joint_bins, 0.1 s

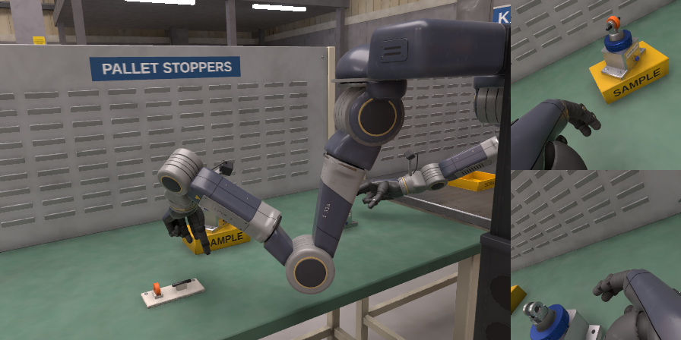R joints 77 68 -126 94 8 17 122, 464 -143 69, 4 91 -42, 100 -5 -1, 88, tips 15 -5 125, 24 98 125, 7 99 126, -10 40 66, -22 39 59. L joints 64 25 -6 99 43 -107 -33, 374 439 98, 0 -25 -97, -100 0 0, 72, tips 15 -3 124, 24 -90 126, 6 -91 125, -10 -40 66, -22 -39 59. Torso joints 630. Base. Camera -445 729 455, 86 -47 -22, -48 -87 -4

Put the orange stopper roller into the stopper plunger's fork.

127 126 128 128 128 126 127 234 128 128 128 128 128 128 128 128 128 128 128 128 128 128 128 134 133 129 120 126 132 115 192 128 128 128 128 128 128 128 128 128 128 128 128 128 128 128 128 128 128 128
